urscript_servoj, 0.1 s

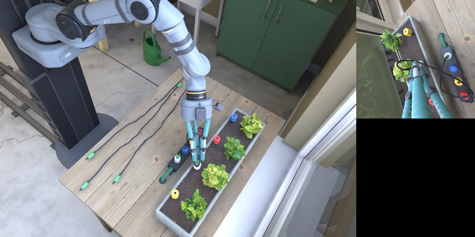R joints -7 -8 54 93 -86 41 144, 745 -12 154, 45 -46 -76, -89 -33 -32, 15. Torso joints 839. Base. Camera 907 -414 973, -31 48 -82, 80 60 5
servoj([-0.1203, -0.1388, 0.9476, 1.6157, -1.4943, 0.7199, 2.5202])
rq_move(225)
set_torso([0.839])
set_base([0.000, 0.000, 0.0000])

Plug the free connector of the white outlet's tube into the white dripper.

servoj([-0.1170, -0.1251, 0.9933, 1.5746, -1.4486, 0.6937, 2.4777])
rq_move(255)
set_base([0.000, 0.000, 0.0001])
